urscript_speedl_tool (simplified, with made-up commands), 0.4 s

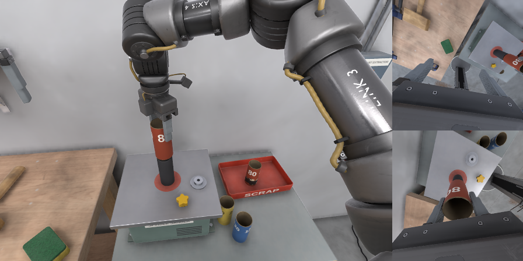R -99 336 436, 0 100 1, 68 0 -74, 54. L -389 172 315, 0 100 0, 93 0 37, 110. Base. Camera 754, 0 61 79, 100 0 0

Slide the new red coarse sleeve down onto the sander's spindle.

right: speedl(in_tool([-0.008, 0.000, 0.074, 0.00, 0.00, 0.00]), a=5)
right: rq_move(136)
left: speedl(in_tool([0.000, 0.000, 0.000, 0.00, 0.00, 0.00]), a=5)
left: rq_move(0)
set_base([0.000, 0.000, 0.000])
